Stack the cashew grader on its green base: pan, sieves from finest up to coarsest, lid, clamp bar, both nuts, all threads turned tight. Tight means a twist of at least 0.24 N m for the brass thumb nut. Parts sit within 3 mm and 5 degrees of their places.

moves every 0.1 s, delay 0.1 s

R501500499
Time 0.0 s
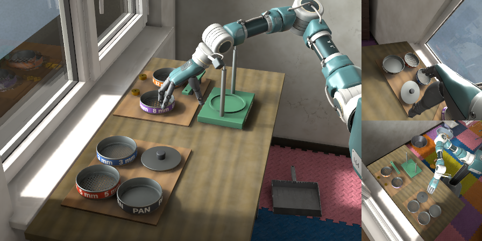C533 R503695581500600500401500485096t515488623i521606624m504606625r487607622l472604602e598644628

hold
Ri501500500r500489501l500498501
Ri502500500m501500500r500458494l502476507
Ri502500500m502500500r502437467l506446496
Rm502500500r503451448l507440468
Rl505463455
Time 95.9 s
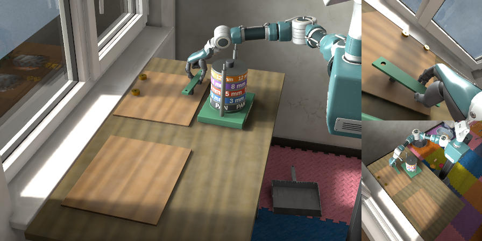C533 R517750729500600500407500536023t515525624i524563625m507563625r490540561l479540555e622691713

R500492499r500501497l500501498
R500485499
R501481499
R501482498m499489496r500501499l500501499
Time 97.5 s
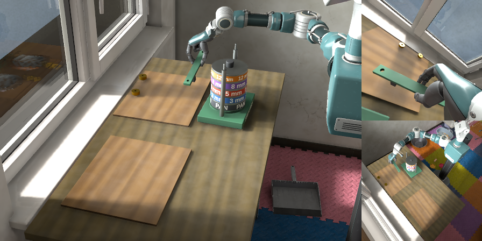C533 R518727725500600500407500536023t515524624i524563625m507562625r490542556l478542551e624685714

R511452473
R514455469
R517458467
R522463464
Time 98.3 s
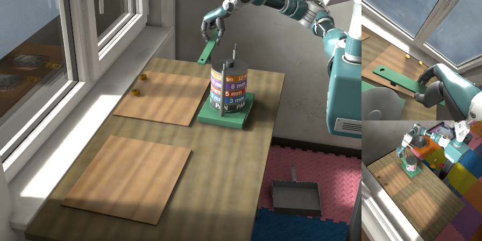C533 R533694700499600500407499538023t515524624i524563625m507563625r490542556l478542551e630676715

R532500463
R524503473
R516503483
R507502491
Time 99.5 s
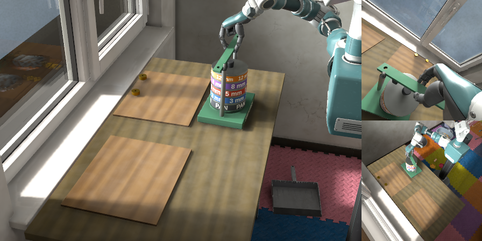C533 R548694684499600496407500536023t517524624i523563626m506562625r490543556l478542551e639677715

R502504501494496503500
R501504499t496523493
R501504497499499500500
R501505498
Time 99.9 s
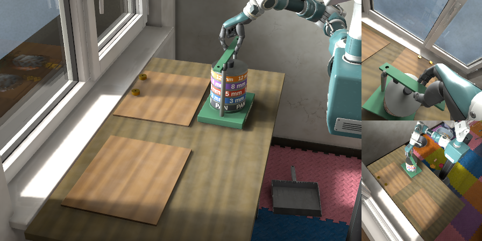C533 R548696685495599488405500531023t517525624i523564626m506562625r490543556l478542551e645678715

R501505499500499500500
R501504498
R501502498
Rt495523493
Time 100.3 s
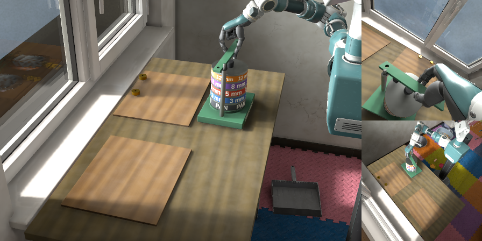C533 R548698685496599487405500531023t517525624i523564626m506562625r490543556l478542551e645678715

hold
hold
R502500501500492500500
R503499503500486500500t494523493
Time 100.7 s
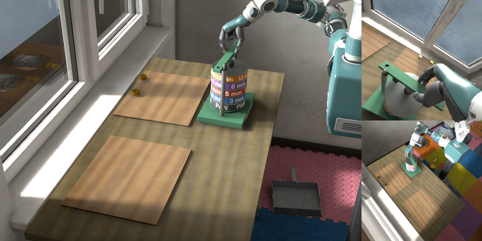C533 R548699685496599487405500530023t517525624i523564626m506562626r490543556l478542551e645678715

R503499502500489500500
R501500498500495500500
R501500496
R503500497t492523492i499485495m500492496
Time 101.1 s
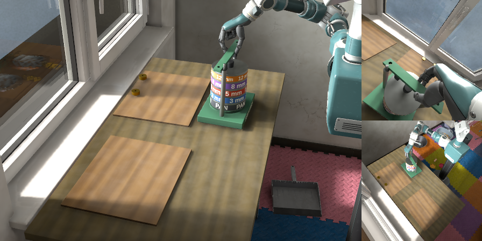C533 R548699686497599487402500519023t517525625i523565626m506561626r490543556l478542551e647678715

hold
R503500499
R501500500
hold
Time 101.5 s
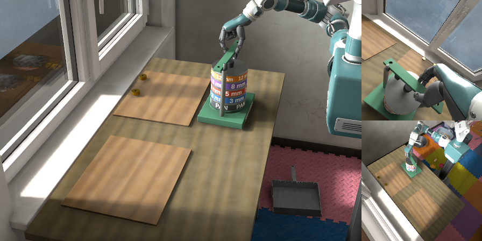C533 R549699686497599487402500519023t517525624i523566626m506562625r490543556l478542551e648678715

R500500499t491522493i499484495m500492497
R500500498
R499500497
R500500496
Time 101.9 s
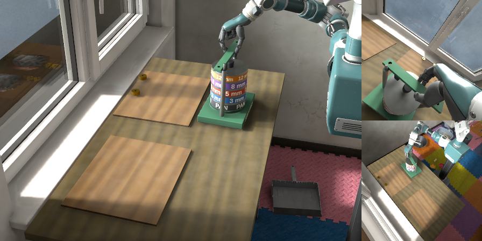C533 R548699687497599487402500519024t517525624i524566626m506562625r490543556l478542551e647678715

R501500496
R502500495
R502500496
R502500498
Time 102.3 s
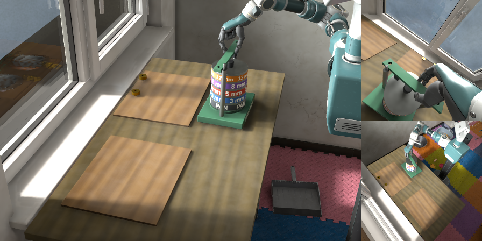C533 R548699686497599487402500520024t516525624i524566626m506562625r490543556l478542551e647678715

hold
R502500498
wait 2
R503500500500492500500
R504500501500486500500
R503500500500488500500t491522492i499485496
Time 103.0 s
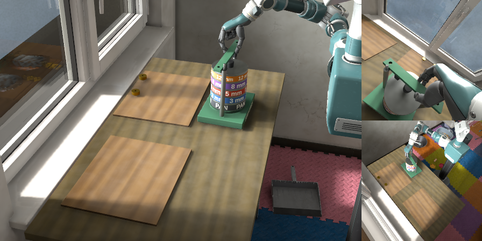C533 R548699686497599487401500516024t516525625i524566626m506562625r490543556l478542551e647678715

R502500497
R503500496
R504500497
R504500498
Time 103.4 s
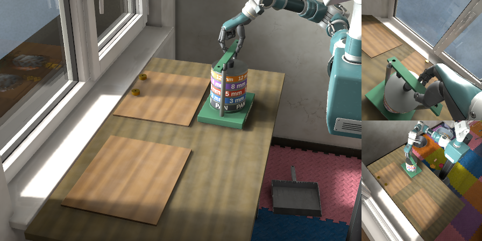C533 R549698687498599486400499508025t516525624i524568627m506562626r490543556l478542551e648679715

R504500500
R502500500
R501501500
R499501499
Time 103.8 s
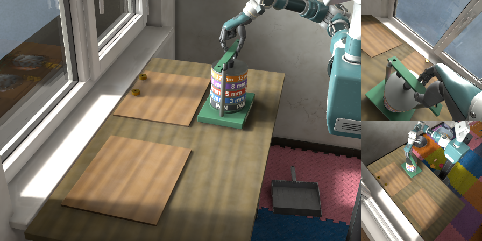C533 R549698687498599486400499508025t516525624i524568627m506562626r490543556l478542551e649679715

R499501498
R499501497
R500500496
R501500495m500493497
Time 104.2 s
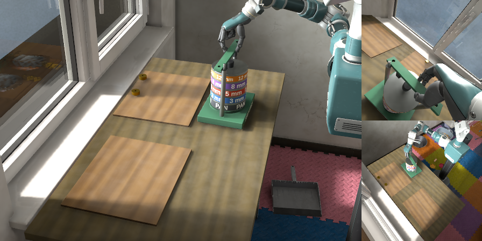C533 R548698688498599486400499508025t516525624i524568627m506562626r490543556l478542551e648679715

R503501495
hold
R503500498
hold
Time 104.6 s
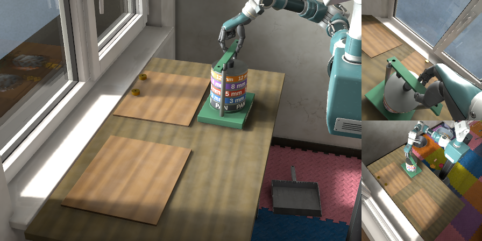C533 R549698687498599486400499508025t516525624i524568627m507562626r490543556l478542551e648679715

hold
R502500499500491499500
R502500500500486500500e501498499
R501501499500488500500
R502501496
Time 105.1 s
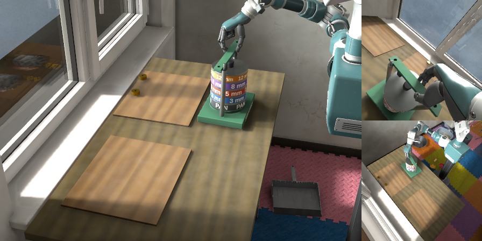C533 R549698687499599486400499500026t517525624i524569627m507562626r490543556l478542551e648678715

R503501495
R505501496
R505501498
R505501500
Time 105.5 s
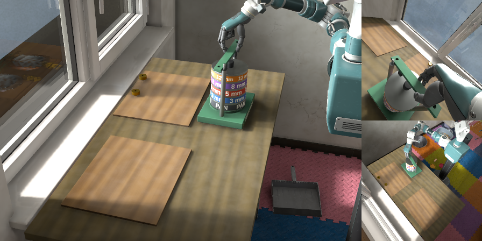C533 R549698687499599486400499497027t517525624i524570627m507562626r490543556l478542551e649678715

R503501501
R501501502
R499501500
R498501498
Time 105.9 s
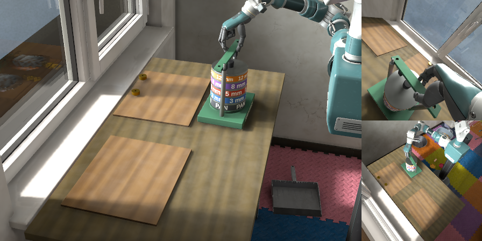C533 R549698688499599486400499497027t518525624i524570627m507562626r490543556l478542551e649678715

R498501496t490522493m500494498
R500501494
R502500493
R504500493
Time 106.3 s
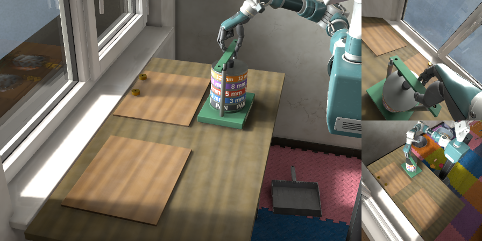C533 R548698688500599486400499496027t516525624i524570627m507563626r490543556l478542551e648678715

R504501495
R504501498
R503501499500497499500
hold
